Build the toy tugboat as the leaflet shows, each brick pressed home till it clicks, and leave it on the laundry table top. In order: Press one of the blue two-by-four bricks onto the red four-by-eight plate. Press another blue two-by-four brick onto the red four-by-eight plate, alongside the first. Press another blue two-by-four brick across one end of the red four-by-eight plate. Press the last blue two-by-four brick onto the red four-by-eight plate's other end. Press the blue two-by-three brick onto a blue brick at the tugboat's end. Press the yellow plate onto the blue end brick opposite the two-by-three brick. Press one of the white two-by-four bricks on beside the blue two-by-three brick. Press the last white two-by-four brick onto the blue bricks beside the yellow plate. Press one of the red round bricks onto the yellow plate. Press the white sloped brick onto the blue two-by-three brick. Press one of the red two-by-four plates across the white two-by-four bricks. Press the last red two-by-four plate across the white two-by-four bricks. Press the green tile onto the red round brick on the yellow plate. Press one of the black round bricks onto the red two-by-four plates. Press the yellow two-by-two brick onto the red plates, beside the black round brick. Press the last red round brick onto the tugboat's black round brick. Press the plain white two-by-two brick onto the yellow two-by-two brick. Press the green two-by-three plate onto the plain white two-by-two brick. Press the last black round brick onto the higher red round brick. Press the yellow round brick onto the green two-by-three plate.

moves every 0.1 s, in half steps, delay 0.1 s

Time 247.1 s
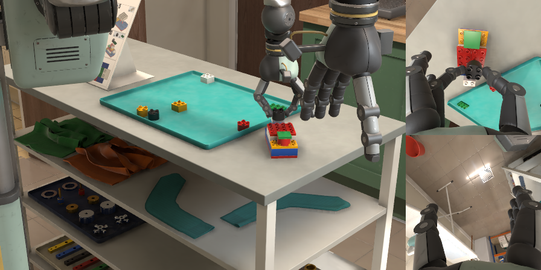C523 R545587459500600500471501596126t500425645i523574647m500574647r477574647e471498451 L546648626505600500400505497026t500524645i523423645m500480646r477421645e490549668

L502510498
hold
hold
hold
hold
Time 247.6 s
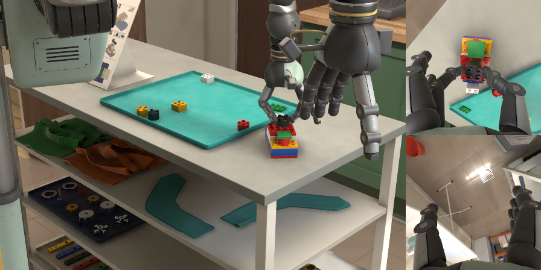C523 R545587460500600499471501596126t500425645i523574647m500574647r477574647e471498451 L547650625505600501400505498026t500524645i523423645m500480646r477421645e490550667

hold
L496498502
hold
L496498502
hold
